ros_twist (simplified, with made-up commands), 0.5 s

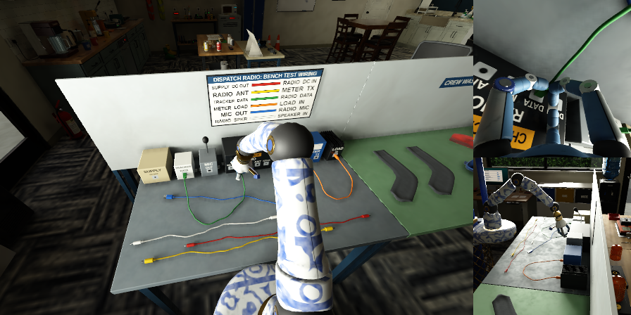R 655 10 35, 34 3 -94, -8 100 0, 3, tips 0 -15 133, 2 1 132, -8 7 132. Base. Head -10 42. Camera 21 137 721, 73 -13 -67, -17 -99 0

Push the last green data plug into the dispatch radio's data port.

twist: {linear: {x: 0.009, y: 0.000, z: 0.002}, angular: {x: -0.04, y: -0.08, z: 0.01}}
gripper: {position: 0.000}
thumb: {thumb_x: 0.000, thumb_y: 0.005, thumb_z: -0.004}
index: {index_x: -0.008, index_y: -0.005, index_z: -0.008}
middle: {middle_x: 0.007, middle_y: -0.004, middle_z: -0.007}
cmd_vel: {linear: {x: 0.000, y: 0.000}, angular: {z: 0.000}}
head: {pan: 0.00, tilt: 0.00}
